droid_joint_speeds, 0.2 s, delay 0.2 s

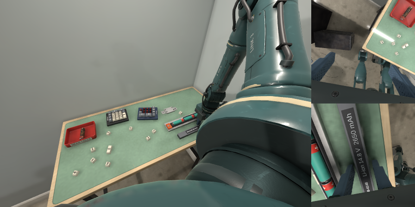R joints -37 140 -40 121 -8 7 -122, 235 -485 815, 0 -1 -100, -97 25 0, 37. L joints 118 46 -93 103 -67 102 -121, 419 198 1115, 0 0 -100, 0 -100 0, 110. Torso joints 371. Base. Head -39 41. Camera 94 -54 1307, 58 -48 -66, -64 -77 0

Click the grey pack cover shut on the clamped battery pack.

[0.00, 0.00, 0.00, 0.00, 0.00, 0.00, 0.00, 0.99, 0.00, 0.00, 0.00, 0.00, 0.00, 0.00, 0.00, 0.00, 0.000, 0.000, 0.000, 0.00, 0.00, 0.00]
